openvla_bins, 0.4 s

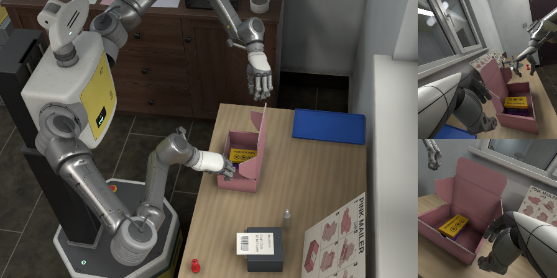R 31 108 1753, 16 45 88, 98 2 -19, 41, tips 14 22 134, 25 79 135, 7 79 135, -11 80 131. L 164 -163 1865, -7 89 45, -37 -44 81, 40, tips 14 -23 134, 25 -79 136, 7 -79 135, -11 -80 131. Base. Camera 2259, -6 -65 -76

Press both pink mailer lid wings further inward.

137 154 97 185 133 122 99 128 128 128 128 128 128 128 128 128 128 128 128 136 133 133 99 79 130 100 128 128 128 128 128 128 128 128 128 128 128 128 128 128 128
